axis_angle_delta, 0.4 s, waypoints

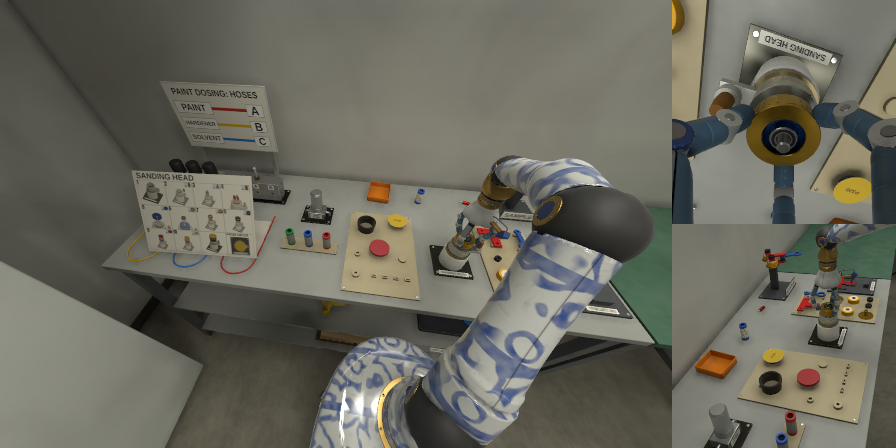R 537 -184 1002, -1 0 -100, 21 98 0, 52, tips 0 -34 146, 30 16 146, -29 17 146. Base. Head 9 47. Camera 19 163 1562, 67 10 -73, 15 -99 0

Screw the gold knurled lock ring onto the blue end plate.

position: 0.0 0.0 0.0; rotation: 0.00 0.00 -1.00 48.6; gripper: 3.8; thumb: 0.0 1.5 -0.5; index: -2.0 -1.1 -0.8; middle: 1.9 -1.3 -0.8
base: 0.0 0.0 0.0
head: -0.1 -0.1
